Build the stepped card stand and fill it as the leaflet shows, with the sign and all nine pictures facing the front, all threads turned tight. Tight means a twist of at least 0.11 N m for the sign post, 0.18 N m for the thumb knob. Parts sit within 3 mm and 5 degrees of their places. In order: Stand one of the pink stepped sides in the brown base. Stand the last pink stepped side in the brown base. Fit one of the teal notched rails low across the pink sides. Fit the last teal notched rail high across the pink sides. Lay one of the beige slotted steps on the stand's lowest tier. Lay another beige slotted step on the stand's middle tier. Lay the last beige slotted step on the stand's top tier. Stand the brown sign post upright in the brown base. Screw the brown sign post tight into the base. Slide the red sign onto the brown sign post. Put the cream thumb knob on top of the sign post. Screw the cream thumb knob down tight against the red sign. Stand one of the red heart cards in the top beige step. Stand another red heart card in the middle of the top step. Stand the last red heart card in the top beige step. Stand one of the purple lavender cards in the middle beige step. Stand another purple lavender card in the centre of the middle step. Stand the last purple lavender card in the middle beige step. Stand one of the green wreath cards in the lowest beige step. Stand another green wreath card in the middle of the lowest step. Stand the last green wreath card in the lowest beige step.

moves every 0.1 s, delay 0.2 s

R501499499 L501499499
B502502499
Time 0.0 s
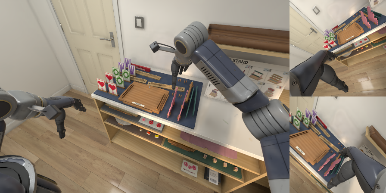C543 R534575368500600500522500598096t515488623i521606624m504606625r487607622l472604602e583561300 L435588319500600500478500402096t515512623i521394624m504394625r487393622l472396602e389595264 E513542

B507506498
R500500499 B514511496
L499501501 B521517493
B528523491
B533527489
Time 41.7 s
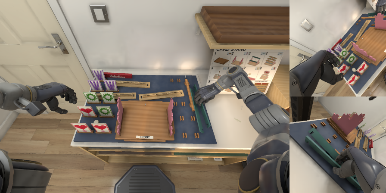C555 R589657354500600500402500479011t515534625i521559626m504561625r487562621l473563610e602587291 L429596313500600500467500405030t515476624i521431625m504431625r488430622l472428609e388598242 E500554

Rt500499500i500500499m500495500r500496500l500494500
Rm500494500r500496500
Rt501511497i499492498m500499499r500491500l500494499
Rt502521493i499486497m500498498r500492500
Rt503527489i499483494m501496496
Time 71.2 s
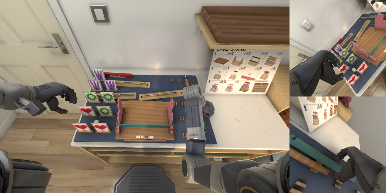C555 R583658339501600499600499497042t515518624i524575625m506575625r490540566l479539560e548626263 L429596313500600500467500405030t515476624i521431625m504431625r488430622l472428609e388598243 E500554

R501508499
hold
hold
Rt501499501
hold
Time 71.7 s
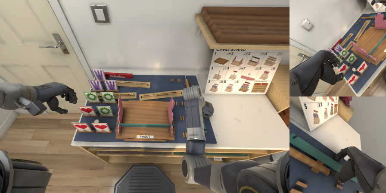C555 R584659340501600501600499497041t514519624i524575625m506575625r490540566l479539560e549626264 L429596313500600500467500405030t515476624i521431625m504431625r488430622l472428609e389598244 E500554

Rt502499501
Rt502501501i500499501m500499501
Rt501504500i500496500m500496500
Rt501505500i500495500m500495500
Ri500494500m500495500
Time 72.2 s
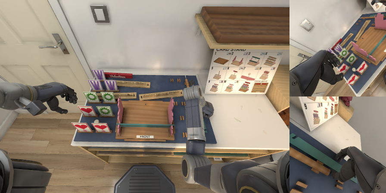C555 R584659340500600501600500497041t514519624i524575626m506575625r490540566l479539560e549626264 L429596313500600500467500405030t515476624i521431625m504431625r488430622l472428609e389598244 E500554

Ri500495500m500495500
Rt502505500i500494500m500495500
R501508498499500499500t502501500i500493500m500495500
Ri500493500m500495500
Ri500492499m500495500
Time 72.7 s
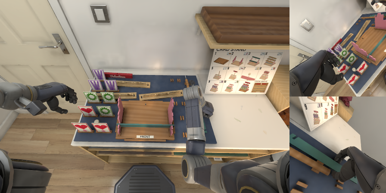C555 R584659340501600501600499497033t513519624i524568626m506567625r490540566l479539560e549626264 L429596313500600500467500405030t515476624i521431625m504431625r488430622l472428609e389598244 E500554

Ri500491499m500500499
Ri499491499m500501500
Rt501504500i499498499m500498500
Rt502512499i498495498m500494499r500500498l500500498
R500508498t503520496i498491496m500491496r500500497
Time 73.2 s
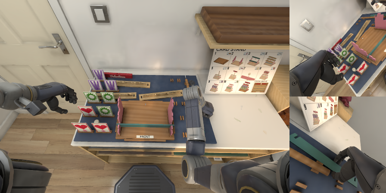C555 R584659340502600501600499497030t514518624i524562626m506564625r490540566l479539560e549626264 L429596313500600500467500405030t515476624i521431625m504431625r488430622l472428609e389598244 E500554

Rt503521495i499490496m500492496l501500497
Rt502514498i499493498m500496499r500500497
Rt501507499i500496499m500500501r500500497l500500498
Rt501506499m499501501l500500498
Rr499501499l500501499
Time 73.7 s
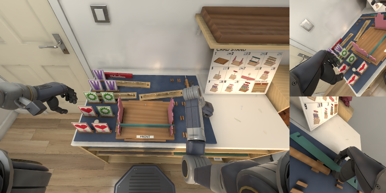C555 R584659339501600501600499497024t514521624i523561625m507559624r490540562l479539557e549626264 L429596313500600500467500405030t515476624i521431625m504431625r488430622l472428609e389598244 E500554

hold
hold
hold
hold
hold
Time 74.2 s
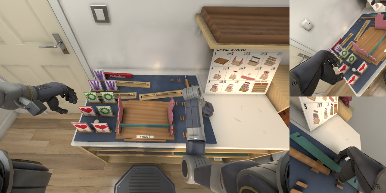C555 R584659339501600501600499497025t514521624i524561625m506560625r490541561l479540555e549626264 L429596313500600500467500405030t515476624i521431625m504431625r488430622l472428609e389598244 E500554

hold
hold
hold
hold
Rt500507499i499497499m500499499
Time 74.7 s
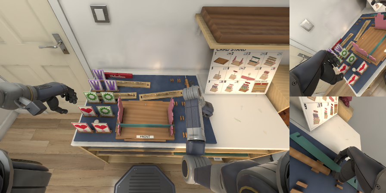C555 R584659339501600501600499497025t514521624i524561625m506560625r490541561l479540555e549626264 L429596313500600500467500405030t515476624i521431625m504431625r488430622l472428609e389598244 E500554

hold
hold
hold
hold
hold
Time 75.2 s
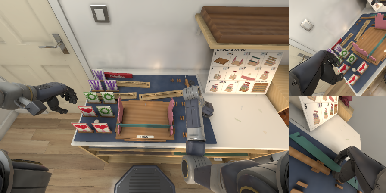C555 R584659339501600501600499497025t514521623i523561625m506560624r490541561l479540555e549626263 L429596313500600500467500405030t515476624i521431625m504431625r488430622l472428609e389598244 E500554

hold
hold
hold
hold
hold
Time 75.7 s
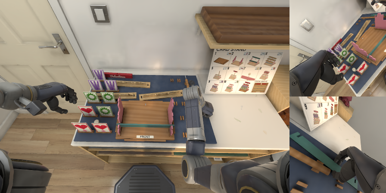C555 R584659339501600501600499497025t514521623i523561625m506560624r490541561l479540555e549626263 L429596313500600500467500405030t515476624i521431625m504431625r488430622l472428609e389598244 E500554

Rt499506500i500496499
hold
hold
hold
hold
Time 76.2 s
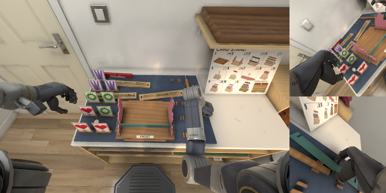C555 R584659339501600501600499497025t514521624i524562625m506560624r490541561l479540555e549626264 L429596313500600500467500405030t515476624i521431625m504431625r488430622l472428609e389598244 E500554

hold
hold
hold
hold
hold
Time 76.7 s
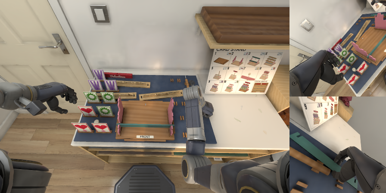C555 R584659339501600501600499497025t514521624i524562625m506560624r490541561l479540555e549626264 L429596313500600500467500405030t515476624i521431625m504431625r488430622l472428609e389598244 E500554

hold
hold
hold
hold
R502506498
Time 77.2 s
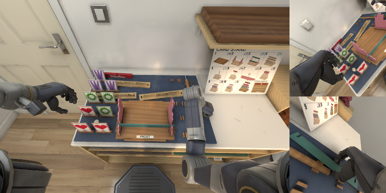C555 R584659339501600501600499497025t514521624i524562625m506560624r490541561l479540555e549626264 L429596313500600500467500405030t515476624i521431625m504431625r488430622l472428609e389598244 E500554

R502505498
R502503498
R502502498t499507499m501500500
R503500498
R504499498
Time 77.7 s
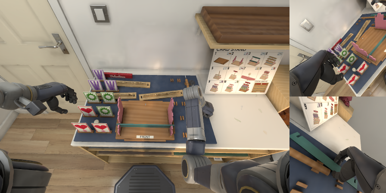C555 R584659339501600500600499497025t514520624i524561625m506560624r490541561l479540555e549626263 L429596313500600500467500405030t515476624i521431625m504431625r488430622l472428609e388598243 E500554

R503497498
R502496498t500507499i499495499m499497500
R502495499t503506500
R502493499t503504500i500498500m500496500
R501492499t502504499i500497500m500497499
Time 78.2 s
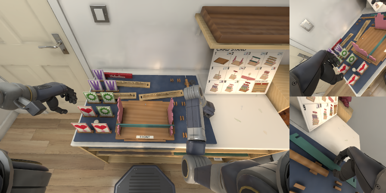C555 R585658338501600500600499497016t513527623i523557624m506559624r490541561l479540555e548626263 L429596313500600500467500405030t515476624i521431625m504431625r488430622l472428609e388598243 E500554

R501492499t501505499i500496500m500496499
R501492500t499502501i500499501m500497501r500499505l500499504
R500494500i500498501
R500498499t499502501i500498501m500497501
Rt500504500i500496500m500497500
